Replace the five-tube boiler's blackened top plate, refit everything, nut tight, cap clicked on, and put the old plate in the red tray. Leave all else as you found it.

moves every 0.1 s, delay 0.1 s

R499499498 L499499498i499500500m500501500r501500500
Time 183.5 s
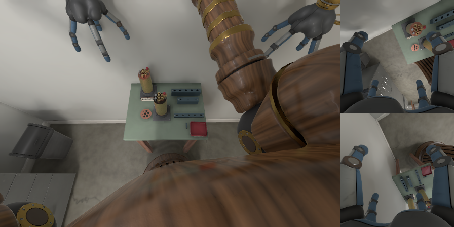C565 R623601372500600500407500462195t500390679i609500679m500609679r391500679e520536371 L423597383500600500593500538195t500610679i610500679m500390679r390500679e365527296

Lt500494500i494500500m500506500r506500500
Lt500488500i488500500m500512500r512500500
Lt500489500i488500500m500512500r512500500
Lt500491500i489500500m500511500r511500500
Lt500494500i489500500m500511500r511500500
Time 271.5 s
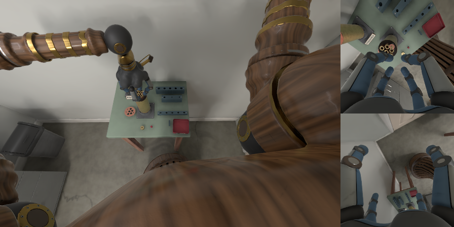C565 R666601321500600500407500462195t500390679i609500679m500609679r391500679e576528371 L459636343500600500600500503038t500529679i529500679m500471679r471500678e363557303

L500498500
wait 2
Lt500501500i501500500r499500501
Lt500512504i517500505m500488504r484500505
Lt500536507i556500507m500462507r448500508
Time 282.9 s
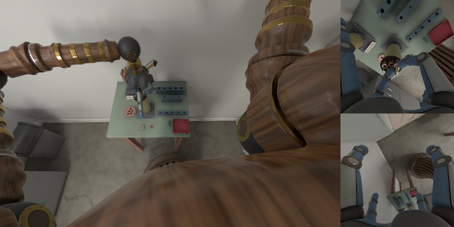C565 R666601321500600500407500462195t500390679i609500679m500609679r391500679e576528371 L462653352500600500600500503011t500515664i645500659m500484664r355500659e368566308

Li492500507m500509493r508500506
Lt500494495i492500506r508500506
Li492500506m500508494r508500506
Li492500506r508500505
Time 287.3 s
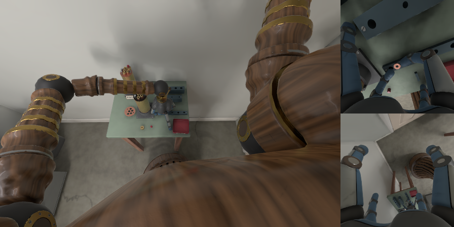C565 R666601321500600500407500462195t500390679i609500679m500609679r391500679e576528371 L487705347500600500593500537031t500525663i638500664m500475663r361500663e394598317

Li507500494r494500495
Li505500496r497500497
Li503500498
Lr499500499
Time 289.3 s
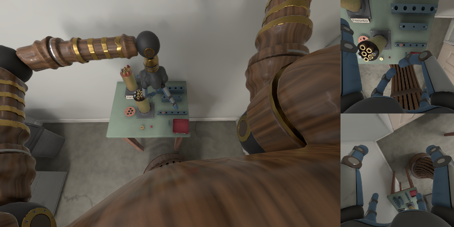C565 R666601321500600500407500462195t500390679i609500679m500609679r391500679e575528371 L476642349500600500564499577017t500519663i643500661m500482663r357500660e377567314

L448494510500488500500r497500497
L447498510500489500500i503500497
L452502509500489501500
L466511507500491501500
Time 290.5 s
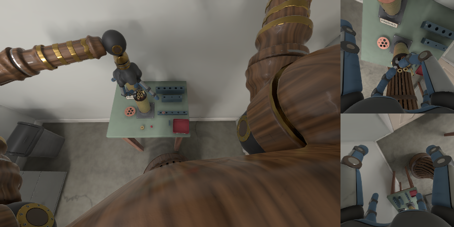C565 R666601321500600500407500462195t500390679i609500679m500609679r391500679e576528371 L449648355500600500544500590017t500519663i644500659m500482663r354500657e360569300

hold
hold
L499503498
L499506497500502500500
L499509497
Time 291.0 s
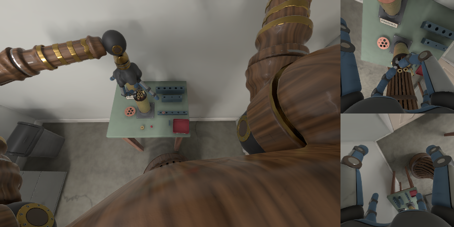C565 R666601321500600500407500462195t500390679i609500679m500609679r391500679e576528371 L449650355500600500545500589017t500519663i646500658m500482663r354500657e360570300

L499511498500502499500e500510499
L499510498e502511500
L499506498
L499502499
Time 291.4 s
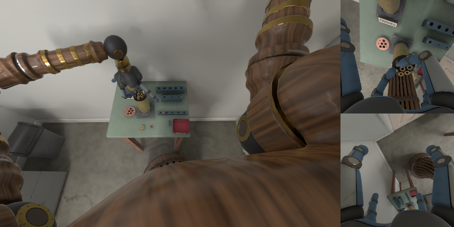C565 R666601321500600500407500462195t500390679i609500679m500609679r391500679e576528371 L449654354500600500546500589017t500519663i646500658m500482663r354500657e360573299

hold
hold
L500500498
Lt500498500m500502500
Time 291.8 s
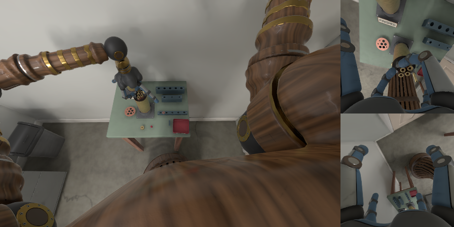C565 R666601321500600500407500462195t500390679i609500679m500609679r391500679e576528371 L449654355500600500546500589017t500518662i646500658m500482663r354500657e360574300

Lt500496500m500505500
hold
Lt500496500m500505500
Lt500496500m500505500
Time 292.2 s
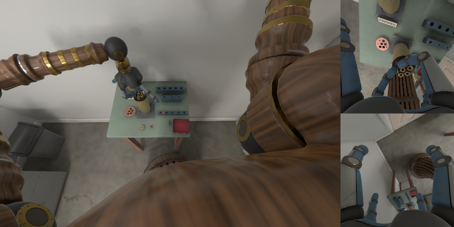C565 R666601321500600500407500462195t500390679i609500679m500609679r391500679e576528371 L449654354500600500546500589008t500514662i646500658m500487662r354500657e360574300

Lt500496500
Lt500501500m499500500
Lt500497497i498500501m500507494r503500503
Lt500492493i495500504m500514488r507500506
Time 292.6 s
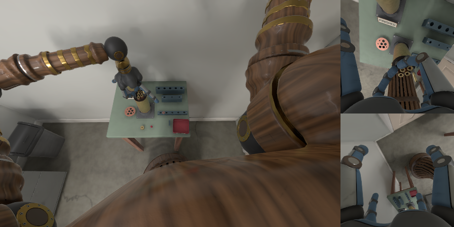C565 R666601321500600500407500462195t500390679i609500679m500609679r391500679e576528371 L449654354500600500546500589005t500513662i645500658m500488663r354500657e360574300

Lt500489491i492500507m500518484r507500506
Li492500506r508500506
Li492500506m500519484r508500506
Li492500506r508500506
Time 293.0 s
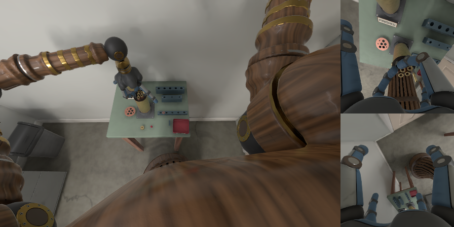C565 R666601321500600500407500462195t500390679i609500679m500609679r391500679e576528371 L449654354500600500546500589005t500513662i635500666m500488663r364500666e360574299

Li492500505r508500505
Li492500505r508500505
L499499499i492500505r508500505
L499495499i492500505r508500505
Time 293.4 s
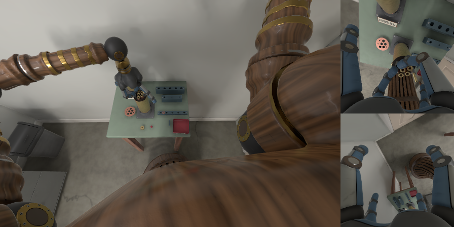C565 R666601321500600500407500462195t500390679i609500679m500609679r391500679e576528371 L449654354500600500546500589005t500513662i627500672m500488663r373500671e360574299

L499491499i492500504r509500505
L499491499499500498500i495500502
L498493499499500496500
L498497499499500497500t500489492i496500501r503500501
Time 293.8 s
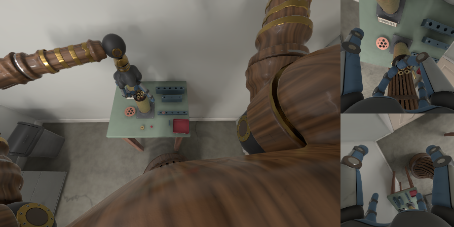C565 R666601321500600500407500462195t500390679i609500679m500609679r391500679e576528371 L448651355503600499546500589005t500513662i619500675m500488663r381500676e359573298

L499502498
L500503498r503500501
hold
hold
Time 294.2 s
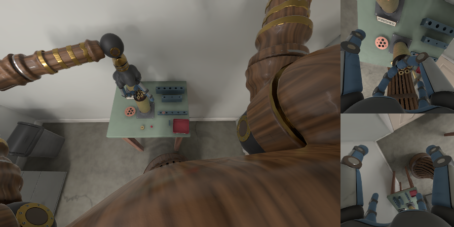C565 R666601321500600500407500462195t500390679i609500679m500609679r391500679e576528371 L449652355504600498546500589005t500513662i615500677m500488663r384500677e359574298

hold
Lt500492494m500515488
Lt500497498m500505496
Lt500501500m500499500
Lt500502500
Lt500503500m500497500
Lt500505500i507500497m500494500r493500497
Lt500506500i518500490m500492500r483500491
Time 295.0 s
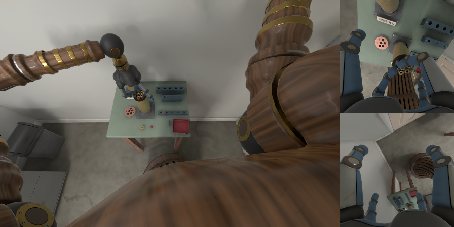C565 R666601321500600500407500462195t500390679i609500679m500609679r391500679e576528371 L449652355504600498546500589011t500516662i617500676m500486663r383500677e359574298

Li518500490r483500490
Li516500490r484500489
Li512500492r485500489
Li510500493
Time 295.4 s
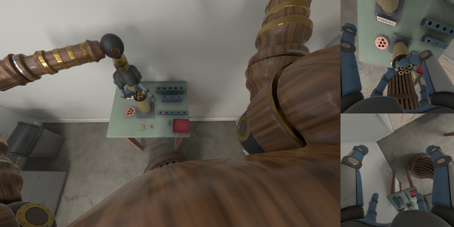C565 R666601321500600500407500462195t500390679i609500679m500609679r391500679e576528371 L449652355504600498546500589021t500520662i637500665m500479663r363500664e359574298

Li509500493r492500494
Lr496500497
hold
Lr499500499
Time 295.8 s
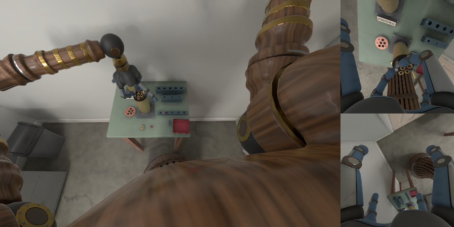C565 R666601321500600500407500462195t500390679i609500679m500609679r391500679e576528371 L449652355504600498546500589021t500520662i645500658m500479663r354500658e359574298

hold
L499496499
L499492499r498500498
L500487498500499500500
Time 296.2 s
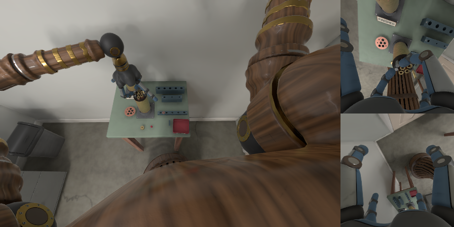C565 R666601321500600500407500462195t500390679i609500679m500609679r391500679e576528371 L449650355504600498546500589021t500520662i646500658m500479663r356500660e359573298

L500485498
L499486499
L499490499500499500500
hold
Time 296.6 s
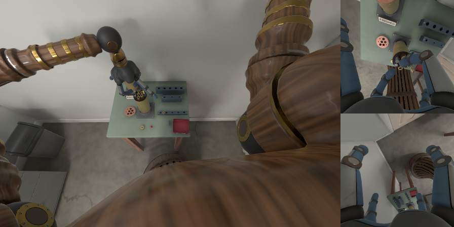C565 R666601321500600500407500462195t500390679i609500679m500609679r391500679e576528371 L449645355504600498545500589021t500520662i646500658m500479663r356500660e358570298

hold
hold
L499499498t500504504m500496503
Lt500523515m500477514
Lt500554521m500447520
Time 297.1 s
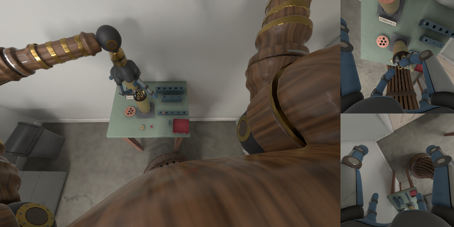C565 R666601321500600500407500462195t500390679i609500679m500609679r391500679e576528371 L448645355504600498545500589033t500527668i646500658m500474668r356500660e358569298

Lt500572514m500426514
Lt500564502m500433502
Lt500540495m500457495
Lt500517496
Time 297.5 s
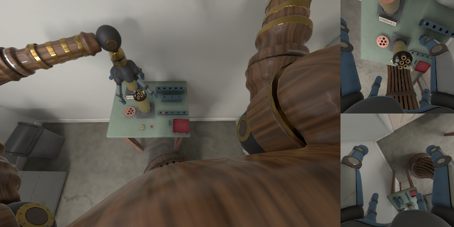C565 R666601321500600500407500462195t500390679i609500679m500609679r391500679e576528371 L448645355504600498545500589194t500607680i646500658m500394680r356500660e358569298

hold
hold
L500497499500499500500t500489500m500506500r498500498
L500495499500498500500t500485500m500511500
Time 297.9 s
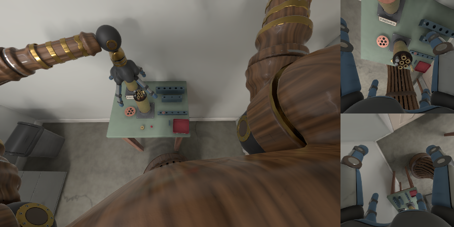C565 R666601321500600500407500462195t500390679i609500679m500609679r391500679e576528371 L449644355504600498544500590190t500603680i646500658m500394679r357500660e359569298

L500494498500498500500t500488499m500512500
L500493498500498500500t500494499m500511499
L501490498500496500500t500496500m500511500
L503487498500494500500t500496500m500511500
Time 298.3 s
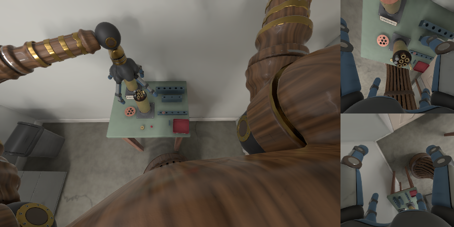C565 R666601321500600500407500462195t500390679i609500679m500609679r391500679e576528371 L449641354504600498539500592164t500593679i646500658m500409679r357500661e359568299

L504485498500493500500t500495500m500512500
L505485498500493501500t500493500m500512500
L507487497500493501500t500492500m500512500
L511488496500492501500t500492500m500512500
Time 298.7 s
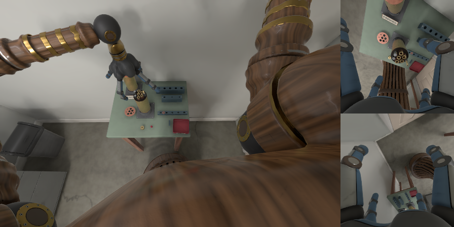C565 R666601321500600500407500462195t500390679i609500679m500609679r391500679e576528371 L452635354503600498529501596142t500584679i646500658m500423679r357500661e360564300

L512488496501492501500t500492500m500512500
L513489496501492501500t500493500m500512500
L512492496500492501500t500492500m500512500e511499510
L512495496500493501500t500492500m500512500
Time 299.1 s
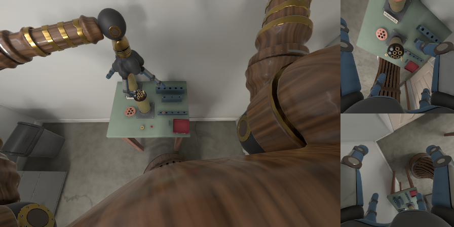C565 R666601321500600500407500462195t500390679i609500679m500609679r391500679e576528371 L458631353501600499516500599118t500575679i646500658m500437679r357500661e364561304

L512497497500493501500t500492500m500512500
L510498497501493501500t500489500m500512500
L506503497501493501500t500488500m500512500
L503509497500494500500t500488500m500512500
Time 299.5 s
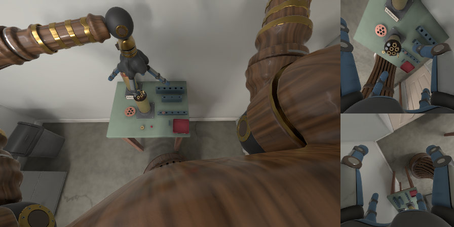C565 R666601321500600500407500462195t500390679i609500679m500609679r391500679e576528371 L462632352500600500506500600091t500562679i646500658m500451679r357500661e367561307

L501512498500494500500t500488500m500512500
L500512498500494500500t500488500m500512500
L500509498t500487500m500512500
L500506499500498499500t500487500m500513500
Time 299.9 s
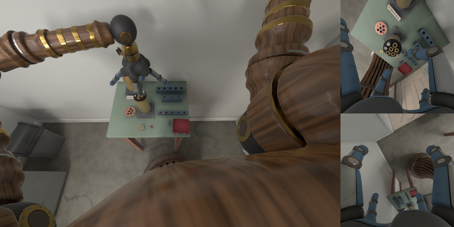C565 R666601321500600500407500462195t500390679i609500679m500609679r391500679e576528371 L462637352500600500499500600062t500546679i646500658m500465679r357500661e368563307

L499504499t500487500m500513500
L499504498t500487500m500512500
Lt500487500m500506500
Lt500487499m500505499
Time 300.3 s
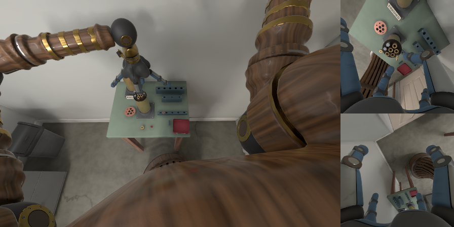C565 R666601321500600500407500462195t500390679i609500679m500609679r391500679e576528371 L462638352500600500498500600036t500532679i646500658m500476680r357500661e368565307

Lt500495500m500503499
Lt500497498i498500502m500509496r498500498
Lt500498500i500500499m500501500r497500497
Lt500496500
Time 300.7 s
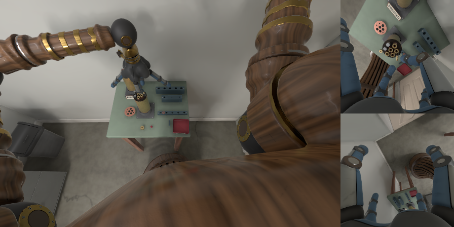C565 R666601321500600500407500462195t500390679i609500679m500609679r391500679e576528371 L462638352500600500498500600023t500525678i644500659m500482678r358500661e368565307

hold
Lt500499500i503500497m500501500
L499500499t500499500m500499500
L499504498t500498500i503500497r495500496
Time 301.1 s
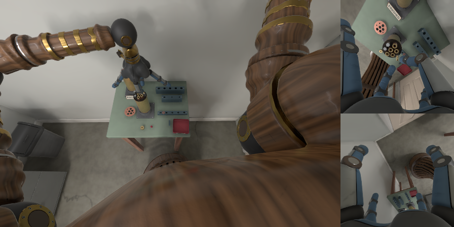C565 R666601321500600500407500462195t500390679i609500679m500609679r391500679e576528371 L462639352500600500498500600022t500522679i641500662m500480679r358500661e368565307

L500509498
L500516498t500499500
L500521498i506500495r499500499
L500522498
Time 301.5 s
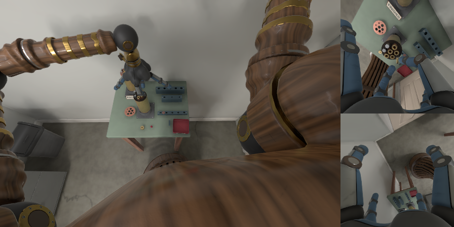C565 R666601321500600500407500462195t500390679i609500679m500609679r391500679e576528371 L462646352500600499498501600022t500521679i641500662m500479679r354500657e368568307

L500518499
L499513498
L499508498
L500503499
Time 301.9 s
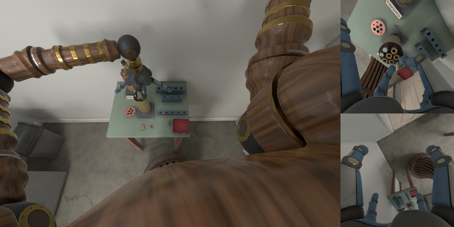C565 R666601321500600500407500462195t500390679i609500679m500609679r391500679e576528371 L462652352500600500498500600022t500521679i646500658m500479679r354500657e368572307

hold
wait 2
Lt500496500m500505500
hold
Lt500495500m500505500
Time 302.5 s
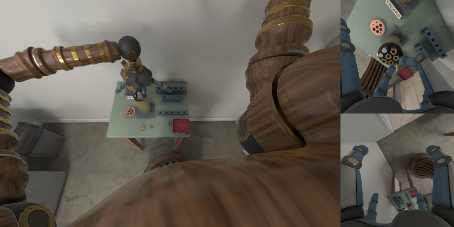C565 R666601321500600500407500462195t500390679i609500679m500609679r391500679e576528371 L462652352500600500498500600017t500518679i646500658m500482679r354500657e368572307

Lt500495500m500506500
Lt500495500m500501500
Lt500495499
Lt500499499m500503498
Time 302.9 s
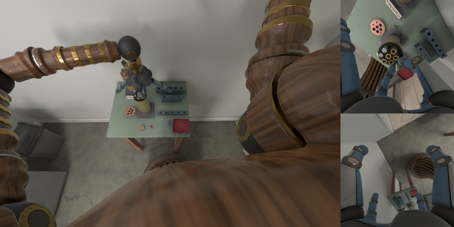C565 R666601321500600500407500462195t500390679i609500679m500609679r391500679e576528371 L462652352500600500498500600011t500514680i646500658m500484680r354500657e368572307

Lt500495497i499500501m500510496r502500502
Lt500491494i496500504m500517491r506500505
Lt500489494i491500507m500517491r507500506
Lt500493496i491500508m501510495r508500506
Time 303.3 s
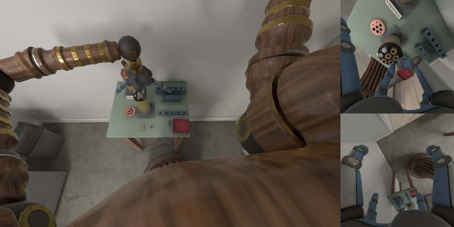C565 R666601321500600500407500462195t500390679i609500679m500609679r391500679e576528371 L462652352500600500498500600007t500513678i642500661m500487679r359500662e368572307

Li492500506r508500506
Li492500506r508500506
Li492500505r508500505
Li492500505r508500505
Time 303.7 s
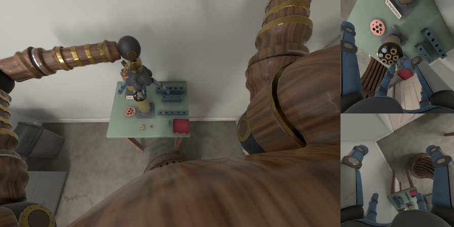C565 R666601321500600500407500462195t500390679i609500679m500609679r391500679e576528371 L462652352500600500498500600007t500513678i633500668m500486679r366500668e368572307

L499496498i492500505r508500505
L499491498i492500505r508500505
L499484498r509500505
L499477499
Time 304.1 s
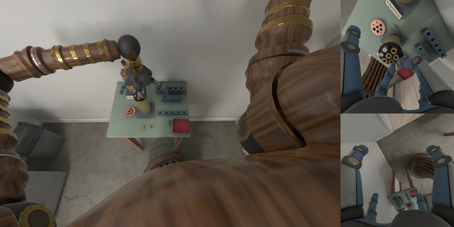C565 R666601321500600500407500462195t500390679i609500679m500609679r391500679e576528371 L462648352500600500498500600007t500513678i622500675m500486679r378500674e368570307

L499473498
L499472498
L505478498500497500500t500494497m500510494r502500501e506491505
L513488497500493500500e513497510
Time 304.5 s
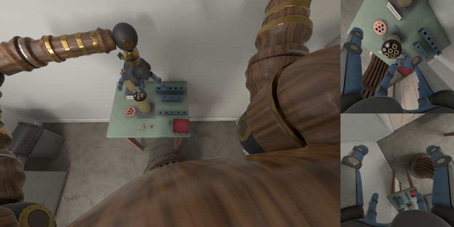C565 R666601321500600500407500462195t500390679i609500679m500609679r391500679e576528371 L462638352500600500497500600007t500513678i621500675m500486679r381500676e368564308

L523504495500491501500t500493496m500511493e520507515
L533521494500490500500t500491495m500513493e527514519
L539533493500490500500t500489494m500515492r501500500e531521520
L539537492500490500500t500488493m500517490
